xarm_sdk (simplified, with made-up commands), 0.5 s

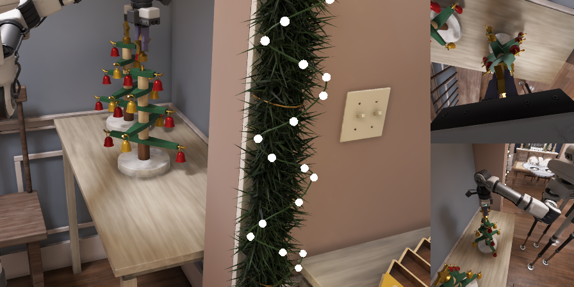R 771 72 414, 0 -1 -100, 1 -100 1, 12. Base. Camera -274 -1118 800, 70 59 -41, 66 -75 4
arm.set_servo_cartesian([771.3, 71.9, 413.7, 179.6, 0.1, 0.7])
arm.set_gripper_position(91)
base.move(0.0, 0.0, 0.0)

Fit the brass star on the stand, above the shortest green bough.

arm.set_servo_cartesian([772.4, 70.9, 394.7, 179.7, 0.4, 0.7])
arm.set_gripper_position(0)
base.move(0.2, 0.0, 0.0)
